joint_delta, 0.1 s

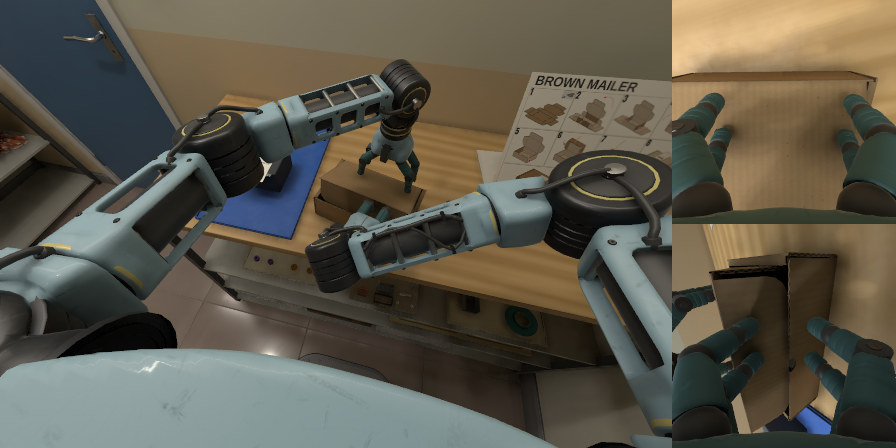R joints 88 1 -113 111 39 -103 -49, 431 9 955, 75 -21 -62, -60 17 -78, 41, tips 19 -29 131, 19 28 131, -19 28 131, -19 -28 131. L joints 79 5 -79 59 -108 88 -53, 572 0 971, 10 -3 -99, -26 -96 0, 104, tips 18 60 131, 19 -60 131, -19 -61 131, -19 61 131. Torso joints 739. Base. Head 14 57. Camera 121 17 1426, 52 13 -84, 24 -97 0

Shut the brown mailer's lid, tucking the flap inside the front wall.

R488501493489497516498503t500497501i500500500m500500500r500497501 L495504496508498498503501i500500500m500502501r500498501 B500500500
